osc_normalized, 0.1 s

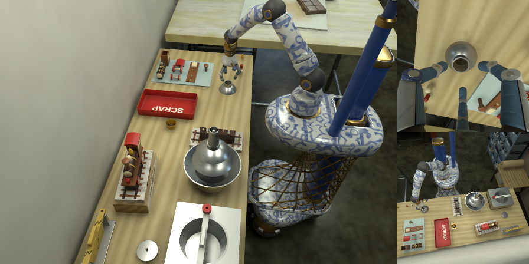R 437 -293 100, 0 0 -100, 99 -14 0, 66, tips 0 -41 146, 36 21 146, -36 20 146. Base. Camera 400 1153 1212, 10 -66 -74, -99 -14 -1

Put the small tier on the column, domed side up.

[-0.019, -0.003, -0.049, 0.000, 0.000, 0.000, 0.53, 0.000, 0.083, -0.019, -0.101, -0.057, -0.031, 0.101, -0.057, -0.031, 0.000, 0.000, 0.000]
